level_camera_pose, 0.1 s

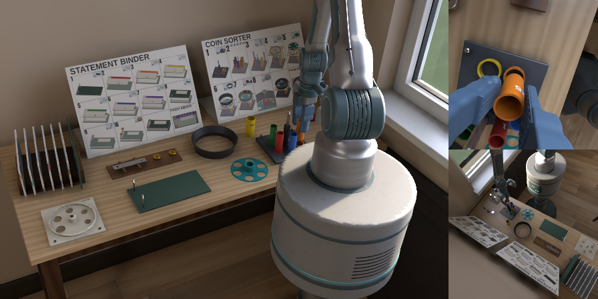R 289 976 1458, 0 100 -1, 39 0 -92, 28. Base. Camera 1076, 2 59 81, 100 -3 0
R572744614500600499539500408028 B500500500

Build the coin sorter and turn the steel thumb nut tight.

R572746614500600500539500408020
